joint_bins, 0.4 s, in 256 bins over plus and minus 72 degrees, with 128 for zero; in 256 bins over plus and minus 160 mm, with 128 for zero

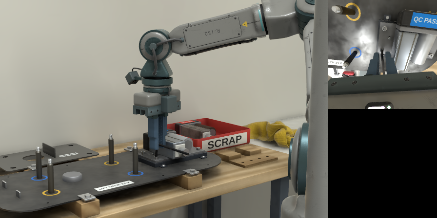R joints 48 55 83 105 123 -76 31, 542 35 886, 0 0 -100, 32 -95 0, 13. Torso joints 409. Camera -496 608 1192, 85 -49 -19, -49 -87 0

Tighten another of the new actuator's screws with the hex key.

145 123 136 149 127 139 133 31 128
